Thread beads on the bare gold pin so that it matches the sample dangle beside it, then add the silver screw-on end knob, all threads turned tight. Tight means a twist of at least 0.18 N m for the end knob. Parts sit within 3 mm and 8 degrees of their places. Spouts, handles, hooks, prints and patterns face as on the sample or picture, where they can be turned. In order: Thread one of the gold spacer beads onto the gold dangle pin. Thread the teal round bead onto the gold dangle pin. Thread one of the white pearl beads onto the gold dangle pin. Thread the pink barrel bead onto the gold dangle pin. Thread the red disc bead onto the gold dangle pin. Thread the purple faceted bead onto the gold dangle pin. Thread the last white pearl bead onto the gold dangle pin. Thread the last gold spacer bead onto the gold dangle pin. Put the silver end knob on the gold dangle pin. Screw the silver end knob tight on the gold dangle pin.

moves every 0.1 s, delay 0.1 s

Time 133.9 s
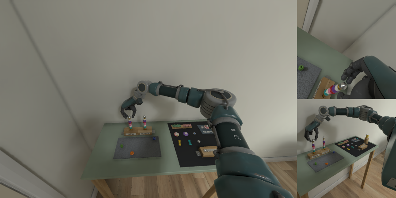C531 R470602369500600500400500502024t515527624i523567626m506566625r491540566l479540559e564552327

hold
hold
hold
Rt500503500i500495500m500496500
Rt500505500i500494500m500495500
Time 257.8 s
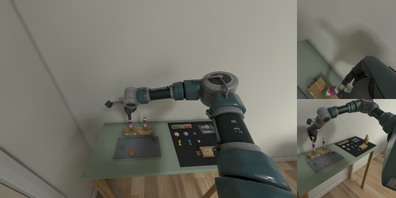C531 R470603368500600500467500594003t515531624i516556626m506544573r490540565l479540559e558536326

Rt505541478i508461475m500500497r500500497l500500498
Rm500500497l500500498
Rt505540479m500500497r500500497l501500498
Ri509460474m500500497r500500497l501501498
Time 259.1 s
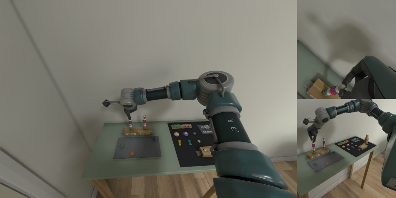C531 R470603368500600500484500599002t514533623i516557626m506545563r490541557l478541552e555535327

hold
R500499498500502500500t510539479r500502499
hold
hold
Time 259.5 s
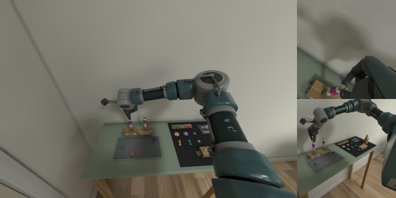C531 R471603368499600500495500600002t512534623i516556626m506545563r490542556l478542551e553535327

R499499499500503499500
R499499499500507499500e490495500
R499499498500509499500
R500499498500508499500
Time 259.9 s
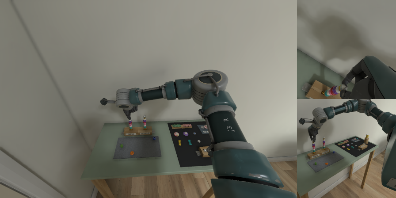C531 R470603368500600500500500600002t512534623i516556626m506545563r490543555l478542551e551534327

R500499498500505500500t513539479
hold
hold
hold
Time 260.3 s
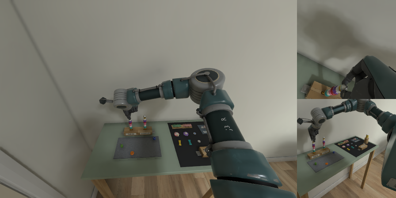C531 R471603368500600500508500600002t511534623i517556626m506545563r490543555l478542551e549533327

R499500499500502499500
R499500499500505499500t515539478
R500500498500506500500
R500499498500506500500
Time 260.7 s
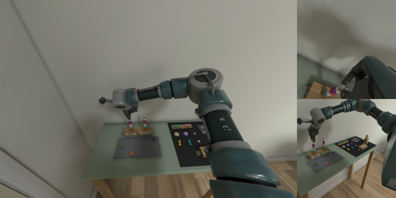C531 R471603368501600500512500599002t511534623i517556626m506545563r490543555l478542551e547533327

hold
hold
R500499498499503500500
R500499498499504500500
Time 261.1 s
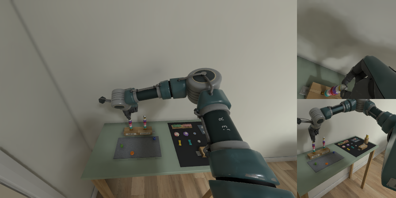C531 R471603368500600500516500599002t511534623i517556626m506545563r490543555l478542551e546533327

R499500498499505500500t516539478i509461475
R499499498500504500500
R499499498500503500500
Rt517540478i509461476
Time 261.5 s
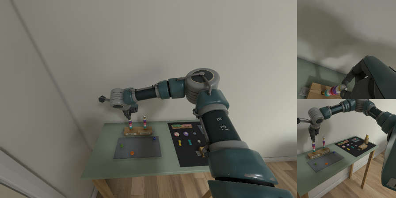C531 R471603368500600500521500598002t511534623i517556626m506545563r490543555l478542551e545533327

hold
hold
Rt510522492i503479491
Rt499500500i500499500
Rt500499500i499501500
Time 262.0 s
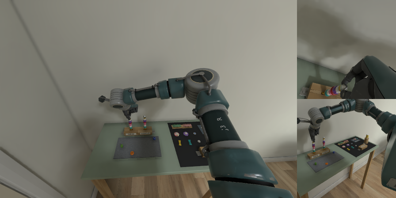C531 R471603368500600500522500598002t511534623i519556626m506545563r490543555l478542551e545533327

Rt500498500i497502500
R500500499i499502499
Rt502498499i500502499
Rt503493500i499510499m500499504r500498504l500499503
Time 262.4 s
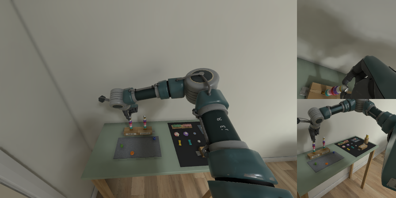C531 R471603368500600499522501597006t510531623i516559626m506545563r490543555l478542551e545533328

Rt504492501i499512500r500499503
Rt503495501i498508500m500499508r500498507l501498506
Rt502499501i499502500m500500505r500499504l500499503
R499496499i499500500m500500504l500500503
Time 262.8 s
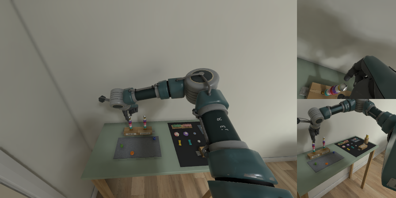C531 R471603368500600499522501597018t514524624i515570625m506544569r490541561l478540555e545533328

R499491499m500500502r500500502l500500502
R499483498m500500502r500500502
R500475497m500500502r500500502
R500471490i500499500m500500502r500500502l501500501
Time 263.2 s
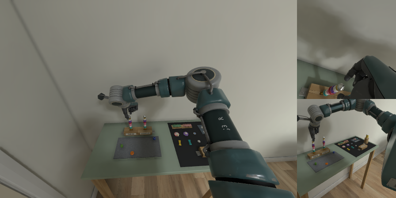C531 R471598368500600500522500597017t514525624i515570625m506543571r490541564l478540558e545532327

R500472479m500500502r500500502e506483493
R501477469m500500502e506483493
R501480464r500499501l500499501e506485493
R501486467
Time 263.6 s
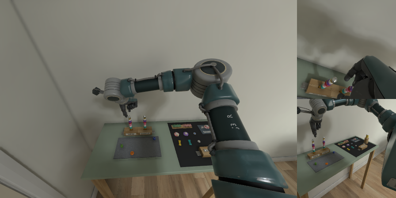C531 R471588359500600500522500597017t514525624i515570625m506543574r490541565l479540559e547526325

R501490477
R500495487
hold
hold
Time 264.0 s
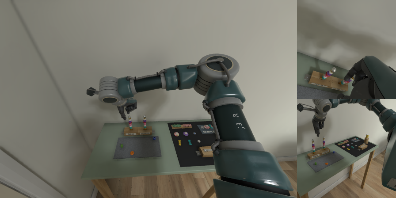C531 R472584351500600500523500597017t514525624i515569625m506543574r490540566l478539559e549522323

hold
hold
hold
hold
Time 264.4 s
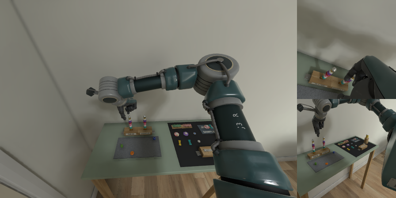C531 R472584351500600500522500597017t514525624i515569625m506543574r490540566l478539559e549522323

hold
hold
hold
hold
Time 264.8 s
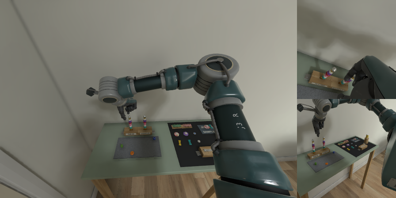C531 R472584351500600500522500597017t514525624i515569625m506543574r490540566l478539559e549522323

done
